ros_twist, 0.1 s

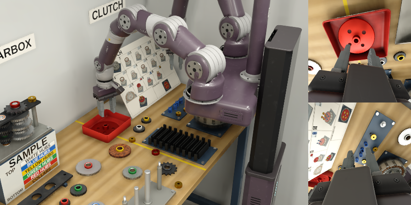R 352 -308 178, 0 -1 -100, -88 -47 0, 30. L 514 56 93, 0 0 -100, -48 -88 0, 45. Base. Camera -301 1381 1019, 36 -79 -50, -91 -41 0

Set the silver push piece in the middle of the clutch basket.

right_twist: {linear: {x: 0.000, y: 0.000, z: 0.000}, angular: {x: 0.00, y: 0.00, z: 0.00}}
right_gripper: {position: 0.030}
left_twist: {linear: {x: 0.019, y: 0.026, z: -0.092}, angular: {x: 0.01, y: -0.02, z: -0.29}}
left_gripper: {position: 0.045}
cmd_vel: {linear: {x: 0.000, y: 0.000}, angular: {z: 0.00}}
